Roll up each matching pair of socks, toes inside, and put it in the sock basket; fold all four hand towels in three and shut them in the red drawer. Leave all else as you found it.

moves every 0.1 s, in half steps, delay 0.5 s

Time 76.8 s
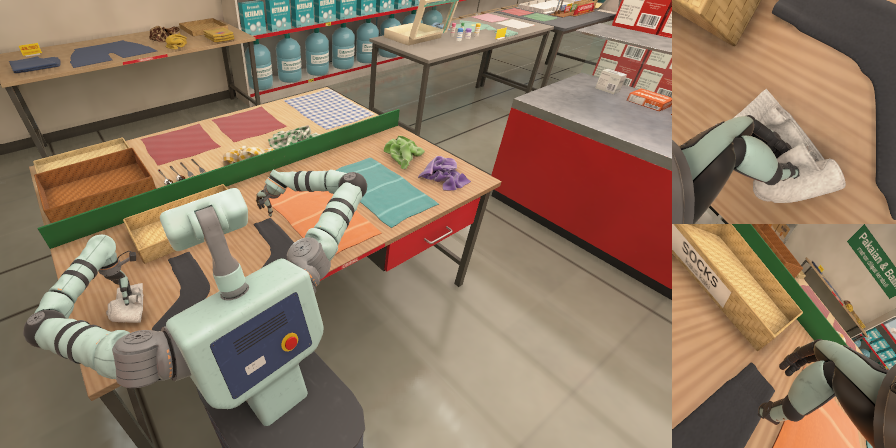C540 R434747557500600500435500576051t513508605i517571605m504571606e517687511 L335761456532570436531428437005t510473605i518457605m504453605e325714395

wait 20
L501498498500502500500
L502498501
L501500506500504500500
L500500507499506502500
L499500509499508502500
L500500510500508500500e511514519
L502500508500506500500
L500500507500506500500
L499500504500506500500
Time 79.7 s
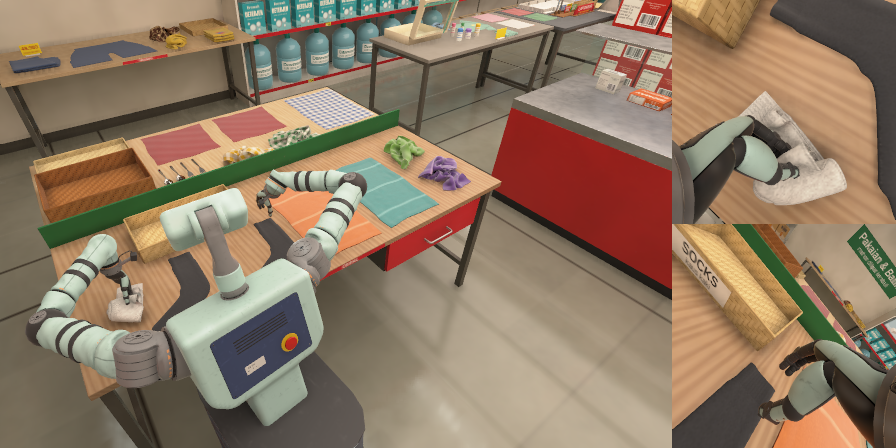C540 R434747557500600500435500576051t513508605i517571605m504571606e517687511 L335762457530570435529428437005t510473605i518457605m504453605e325714396

L501500503
hold
hold
hold
hold
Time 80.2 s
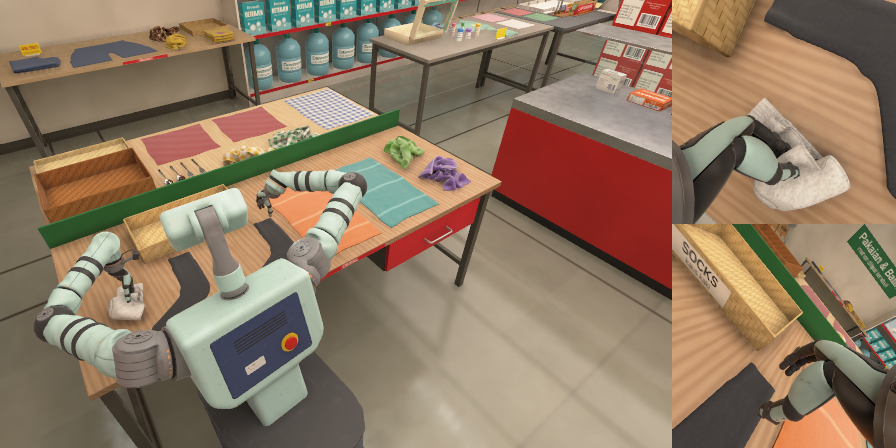C540 R434747557500600500435500576051t513508605i517571605m504571606e517687512 L335763460526569433525428435005t510473605i518457605m504453605e327716399

L501496498i498521489
L501494498503500499500t505472488i499514493m500506497
L501494498504500501500t503491497i500497499m499495500
Lt503507500i501487500m499487501
L499496497502500501500t504510499i502484500m499486500
L501494498t503512499i502485499m500488500
L501494498503500499500i501491500m500495500
L500494500504500501500t500502500i500498500m500499500
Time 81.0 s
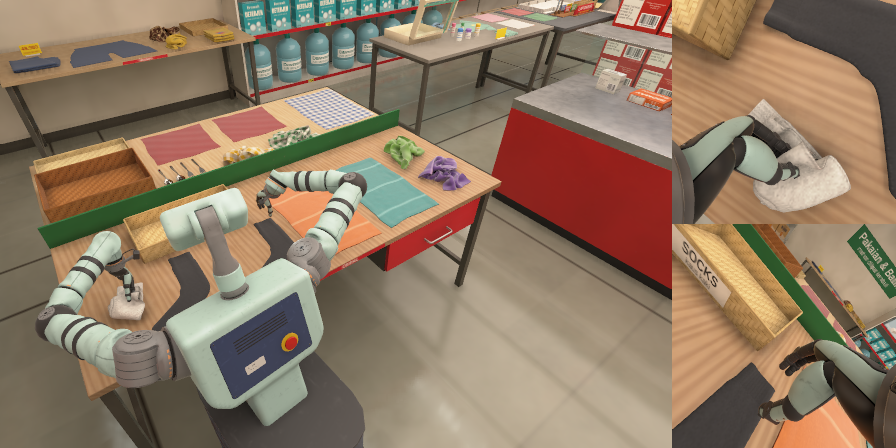C540 R434747557500600500435500576051t513508605i517571605m504571606e517687512 L335763460525570433525429434006t510473605i517456605m504453605e327716400

hold
L499494497502500501500m500501500
hold
hold
hold
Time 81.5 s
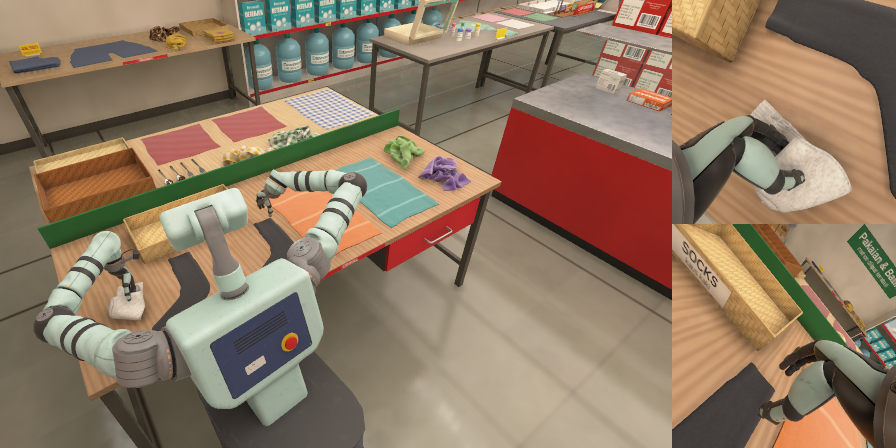C540 R434747557500600500435500576051t513508605i517571605m504571606e517687511 L335762461525572435525430433032t513483604i518438605m503438605e327716399

L499494504503500502500t500506500i500494500m500494500
L497490512508500503500t500512500i500488500m500488500
L493486517512500503500t500514500i500486500m500486500
L493482517515500506500
L496478509520500506500
L500476500523500508500
